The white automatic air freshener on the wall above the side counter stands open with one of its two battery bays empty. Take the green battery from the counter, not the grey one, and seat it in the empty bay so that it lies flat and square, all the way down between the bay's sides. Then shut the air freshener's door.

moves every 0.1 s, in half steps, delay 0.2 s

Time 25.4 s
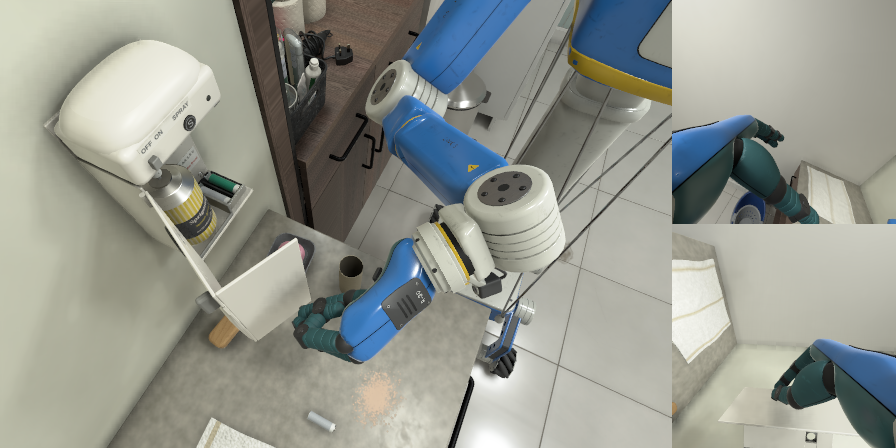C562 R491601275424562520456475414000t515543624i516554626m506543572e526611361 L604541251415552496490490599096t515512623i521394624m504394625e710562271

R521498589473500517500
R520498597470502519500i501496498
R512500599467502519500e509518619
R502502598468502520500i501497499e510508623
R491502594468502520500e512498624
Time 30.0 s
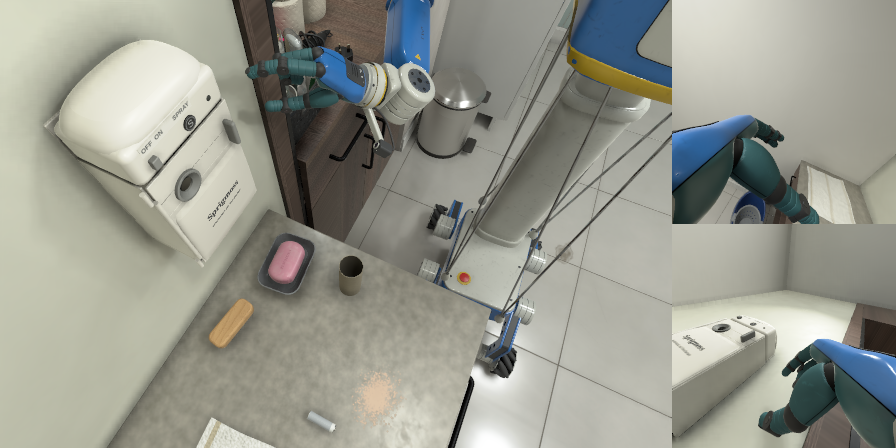C562 R476594350402514487489403478040t515509624i515585626m506543574e540604444 L604540251415552496490491599096t515512623i521394624m504394625e710562271

hold
hold
hold
hold
hold
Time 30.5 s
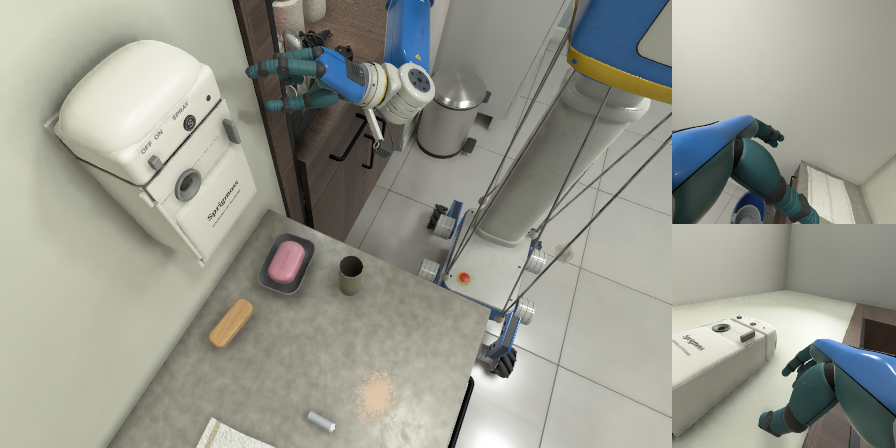C562 R476594350402514487489403478040t515509624i515585626m506543574e540604444 L604540251415552496490491599096t515512623i521394624m504394625e710562271

done
